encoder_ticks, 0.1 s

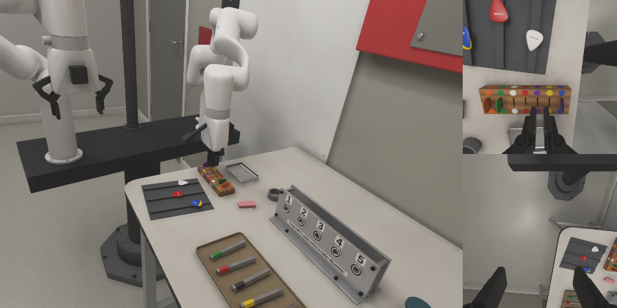R joints 77 -47 -53 122 -36 91 -146, 428 -332 253, 0 0 -100, 0 100 0, 89. L joints 15 22 20 105 -9 55 -58, 523 27 75, 0 0 -100, -99 13 0, 10. Camera 1190 -485 537, -66 59 -46, 61 78 11
2925,1508,1446,3431,1639,3088,390,89,2221,2303,2279,3239,1941,2669,1387,10

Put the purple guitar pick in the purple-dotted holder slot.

2925,1508,1447,3431,1639,3088,390,89,2217,2248,2290,3325,1956,2635,1395,10
